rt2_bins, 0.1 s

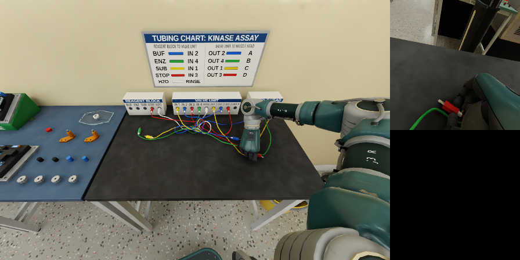R 373 -406 -4, -15 -27 -95, -74 67 -7, 5, tips 18 30 105, 19 56 108, 6 43 74, -10 40 66, -22 39 60. Base. Head -20 46. Camera 127 -32 541, 65 -24 -72, -34 -94 0

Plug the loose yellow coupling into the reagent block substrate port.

0 128 128 128 128 128 128 255 129 135 125 130 121 124 128 128 126 128 127 127 128 129 127 128 128 128 128 128
